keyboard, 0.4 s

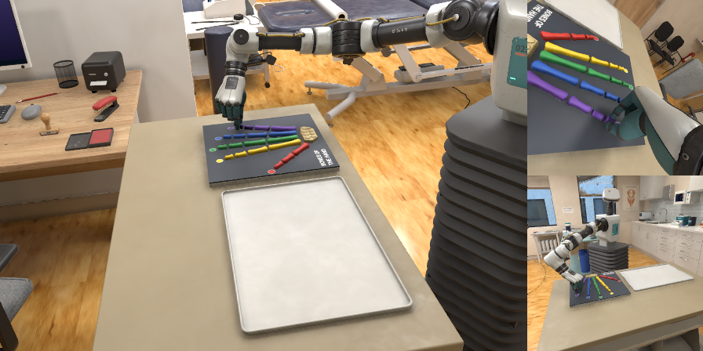R -111 624 1320, -1 100 1, -26 1 -97, 0, tips 16 35 124, 16 55 126, 7 45 63, -10 43 56, -22 42 51. Base. Camera 1458, -3 52 85, 100 6 0

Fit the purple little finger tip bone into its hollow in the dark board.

> z14 thumb -1 -13 1 index -2 16 0 middle 0 -1 3 ring 0 -2 3 little 0 -1 2
